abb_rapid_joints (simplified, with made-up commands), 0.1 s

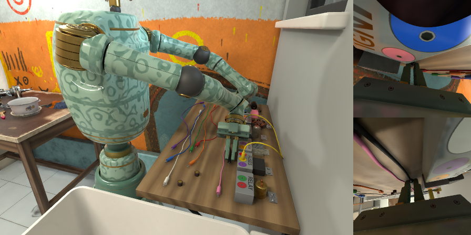R joints 81 -8 -116 46 124 -134 25, 497 -127 15, -7 -74 -67, 100 -10 0, 10. L joints 83 24 -117 47 105 -112 -5, 543 427 16, -20 72 -66, -96 -27 0, 9. Torso joints 351. Base. Camera 431 -759 433, -18 90 -40, 98 19 0
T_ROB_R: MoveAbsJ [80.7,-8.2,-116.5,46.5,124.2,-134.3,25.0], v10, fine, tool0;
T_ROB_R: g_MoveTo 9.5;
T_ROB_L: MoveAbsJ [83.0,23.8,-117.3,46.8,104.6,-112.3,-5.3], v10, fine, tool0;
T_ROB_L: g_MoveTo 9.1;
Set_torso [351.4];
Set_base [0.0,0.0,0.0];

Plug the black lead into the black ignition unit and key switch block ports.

T_ROB_R: MoveAbsJ [80.6,-8.2,-116.4,46.3,124.0,-134.1,24.8], v10, fine, tool0;
T_ROB_R: g_MoveTo 0.0;
T_ROB_L: MoveAbsJ [82.9,23.8,-117.2,46.6,104.4,-112.1,-5.6], v20, fine, tool0;
T_ROB_L: g_MoveTo 0.4;
